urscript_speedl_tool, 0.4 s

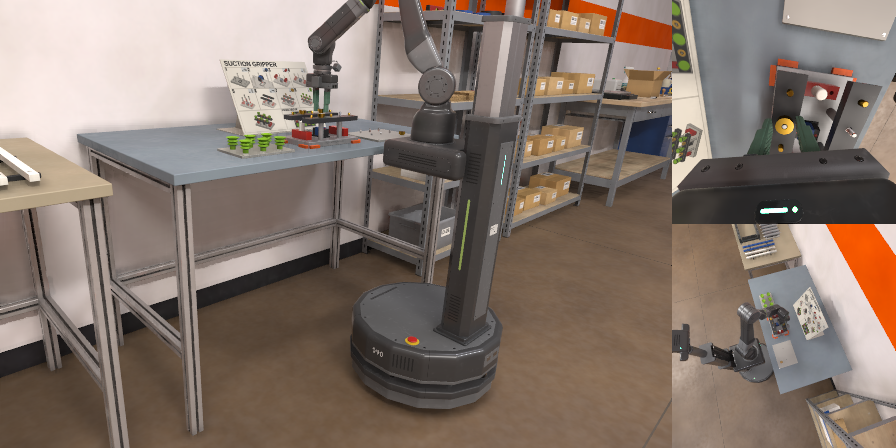R -46 191 1833, 0 100 0, 84 0 -54, 33. Base. Camera 1153, 1 33 94, 100 -5 0

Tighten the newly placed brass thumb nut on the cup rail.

speedl(in_tool([0.001, 0.002, -0.001, 0.00, 0.00, 0.01]), a=5)
rq_move(255)
set_base([0.000, 0.000, 0.000])
